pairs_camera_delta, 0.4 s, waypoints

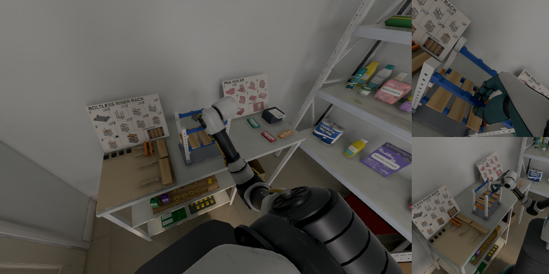R 7 -54 683, -4 61 79, -35 -75 56, 7, tips 15 36 125, 24 58 125, 7 58 125, -10 43 56, -22 42 51. Base. Camera 712, 0 -70 -71

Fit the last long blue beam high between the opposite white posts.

position x=-3 y=-1 z=+7 rotation rx=-7.4 ry=+2.3 rz=-2.2 grip=-7 thumb thumb_x=+2 thumb_y=+16 thumb_z=-5 index index_x=-2 index_y=-7 index_z=-3 middle middle_x=-1 middle_y=-8 middle_z=-4 ring ring_x=+0 ring_y=-1 ring_z=+0 little little_x=+1 little_y=+0 little_z=+0 | base forward=+0 left=+0 turn_left=+0.0
